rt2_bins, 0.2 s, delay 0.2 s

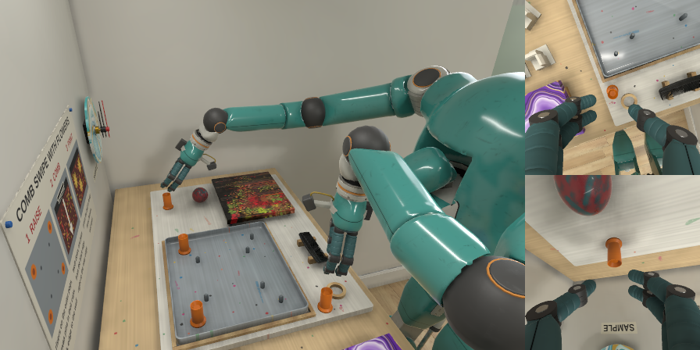R 735 -331 106, 63 -1 -78, 1 100 -1, 42, tips 0 -30 145, 12 29 147, -12 29 147. L 365 104 152, 13 -3 -99, -19 -98 1, 41, tips 0 30 146, 12 -29 146, -12 -29 147. Base. Camera 558 630 613, -9 -88 -46, -99 10 1

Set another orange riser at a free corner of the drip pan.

0 129 129 125 128 128 128 170 128 128 128 128 128 128 128 128 128 128 128 128 128 128 128 172 128 128 128 128 128 128 128 128 128 128 128 128
